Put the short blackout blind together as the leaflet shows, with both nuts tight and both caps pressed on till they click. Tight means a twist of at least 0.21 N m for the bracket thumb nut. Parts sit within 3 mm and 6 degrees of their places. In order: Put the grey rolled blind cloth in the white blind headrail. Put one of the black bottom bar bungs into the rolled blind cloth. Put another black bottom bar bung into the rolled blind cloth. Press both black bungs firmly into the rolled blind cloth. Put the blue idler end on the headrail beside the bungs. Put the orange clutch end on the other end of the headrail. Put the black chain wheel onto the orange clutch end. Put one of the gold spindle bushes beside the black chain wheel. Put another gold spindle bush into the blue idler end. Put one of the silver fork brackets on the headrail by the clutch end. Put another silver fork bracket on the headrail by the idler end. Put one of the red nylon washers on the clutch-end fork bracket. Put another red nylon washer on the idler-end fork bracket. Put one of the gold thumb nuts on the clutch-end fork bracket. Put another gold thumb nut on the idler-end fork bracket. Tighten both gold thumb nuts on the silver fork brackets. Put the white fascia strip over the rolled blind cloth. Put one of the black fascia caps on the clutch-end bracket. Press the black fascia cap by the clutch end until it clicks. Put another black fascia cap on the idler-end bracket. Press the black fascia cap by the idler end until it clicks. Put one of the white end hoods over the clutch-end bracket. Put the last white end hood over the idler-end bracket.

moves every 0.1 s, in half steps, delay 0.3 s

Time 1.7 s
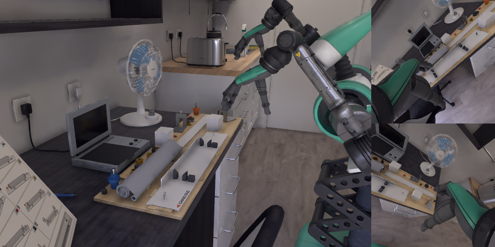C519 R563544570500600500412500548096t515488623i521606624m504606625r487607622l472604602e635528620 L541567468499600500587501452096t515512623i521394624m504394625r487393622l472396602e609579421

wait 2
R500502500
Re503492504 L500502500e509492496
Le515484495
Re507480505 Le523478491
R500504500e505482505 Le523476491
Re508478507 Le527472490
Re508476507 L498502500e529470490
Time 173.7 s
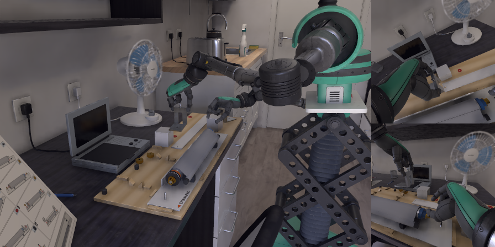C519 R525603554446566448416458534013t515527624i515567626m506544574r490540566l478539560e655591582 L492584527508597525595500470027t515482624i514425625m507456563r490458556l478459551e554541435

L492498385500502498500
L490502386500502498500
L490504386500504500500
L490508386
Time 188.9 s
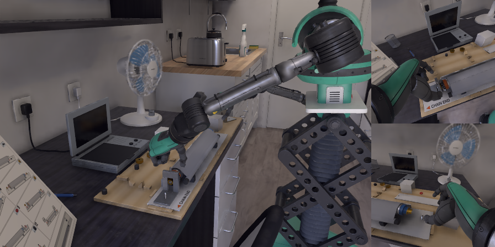C519 R530602572452577459416473547039t515509624i515584626m506544574r490540566l478539560e657592587 L486599448514592537595498469039t515490625i515417625m507457574r490460565l478460559e576518419

R524496585506526472500e475500544
R522496585506524472500e470502525
R521498581506524472500e468504515
R520498575505522474500
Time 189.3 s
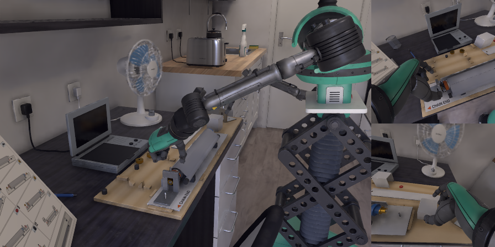C519 R536602590462587470422487561039t515509624i515584626m506544574r490540566l478539560e654592600 L486597448514592537595498469039t515490625i515417625m507457574r490460566l479461560e576517419

R518498564504518479500
R512500547503512483500
R507500525502508489500
R504500509
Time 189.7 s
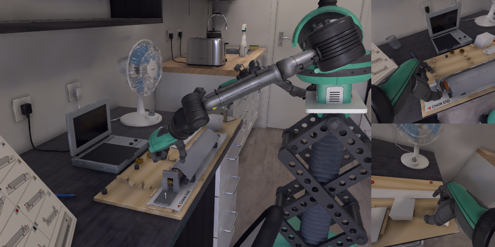C519 R540602607474594479432498573039t515509624i515584626m506544574r490540566l478539560e648592604 L486597448514592537595498469039t515490625i515417625m507457574r490460566l479461560e576517419

R500498502
hold
hold
hold
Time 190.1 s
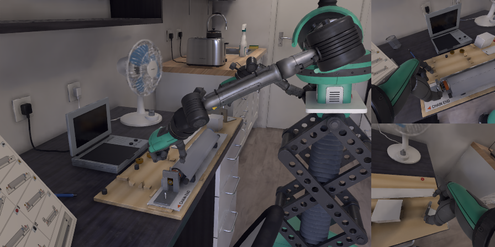C519 R542602613481596481436503577039t515509624i515584626m506544574r490540566l478539560e645592605 L486597448514592537595498469039t515490625i515417625m507457574r490460566l479461560e576517419

R502510498502500502500
R504522497
R504534497
R502538498
R502530498
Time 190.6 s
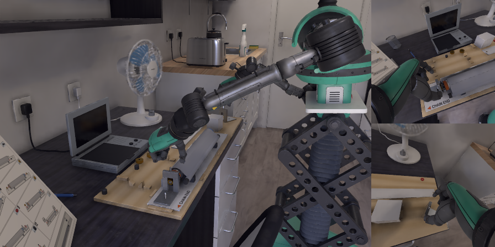C519 R542603614481596482436502577039t515509624i515584626m506544574r490540566l478539560e646592605 L486597448514592537595498469039t515490625i515417625m507457574r490460566l479461560e576517419

R500518500
R500508500
hold
hold
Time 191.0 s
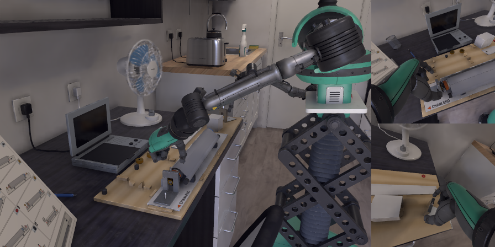C519 R543610613480596482436501577039t515509624i515584626m506544574r490540566l478539560e649592604 L486597448514592537595498469039t515490625i515417625m507457574r490460566l479461560e576517419

hold
Rt500506500i500496500
hold
Ri500495500
Rt500504500i500495500
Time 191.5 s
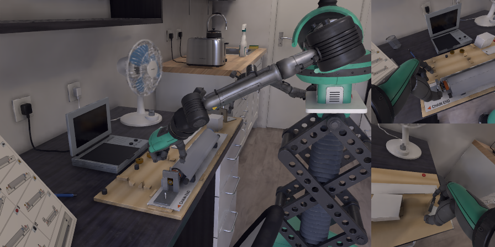C519 R543611613480596482437501577039t515509624i515584626m506544574r490540566l478539560e650592604 L486597448514592537595498469039t515490625i515417625m507457574r490460566l479461560e576517419

Rt500503500i500495500
Rt500503500i500495500
Rt500499500i500499500
Rt501506499i501493499m500500499r500500499l501500499
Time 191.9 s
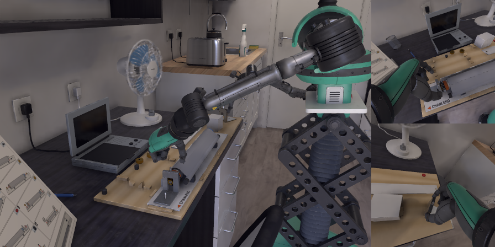C519 R543611613480596482437501577030t515516624i515578626m506544574r490540566l478539560e650592604 L486597448514592537595498469039t515490625i515417625m507457574r490460566l479461560e576517419

Rt501512498i501488498m500500497r500500497l501500497
Rt501516497i501484497
R500492500m500500497r500500497l501500497
R500478500t501517498i502483497m500500497r500500497l501501497
R496456491m500500497
R493432475500496500500t501516497m500500497r500500497l500500498
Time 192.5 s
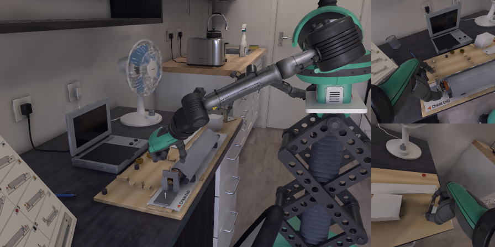C519 R543611613480596482437501577027t515518624i515575625m506544572r490540563l479539557e650592604 L486597448514592537595498469039t515490625i515417625m507457574r490460566l479461560e576517419

R484422452500490500500m500500497r500500497l500500498e445500520
R475428428500482500500e435496530
R469446410500476500500m500500497r500501498l500501498e431494521
R464460399500472500500e430492517
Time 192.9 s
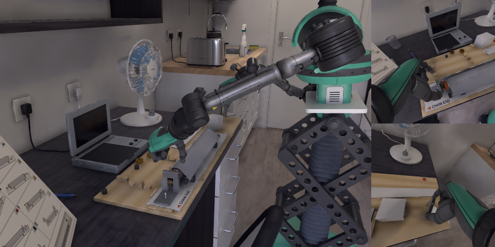C519 R542600609480596482435501576027t515518624i515575625m506544568r490540560l479540554e645593604 L486597448514592537595498469039t515490625i515417625m507457574r490460566l479461560e576517419

R463474391500470500500m500500497r499501498e431490511
R462484389498470500500e431486512
R462492389498470500500m500501498r499501499l500501499e431482512
R462500389498470500500e429474521
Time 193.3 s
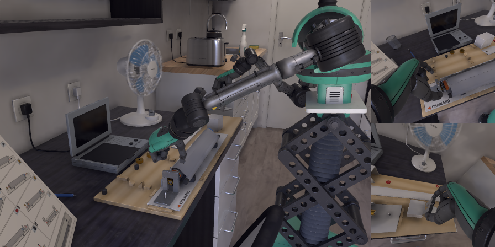C519 R535590590483596479423500564027t515518624i515575625m506544565r491541558l479540552e632592608 L486597448514592537595498469039t515490625i515417625m507457574r490460566l479461560e576517419

R464508395498472500500e431468523
R468516409498474500500r500502499e437468521
R475520430498478500500e451472519
R482520453498484500500e470480512
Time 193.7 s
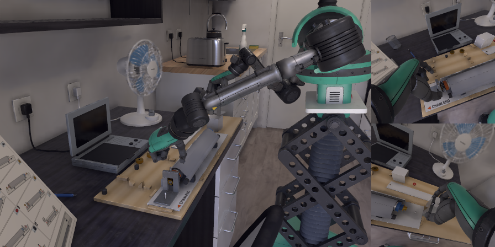C519 R528589567488596476411500546027t515518624i515575625m506545562r490542556l478541551e617588611 L486597448514592537595498469039t515490625i515417625m507457574r490460566l479461560e577517419

R491514475e489490504
R498506490
hold
hold
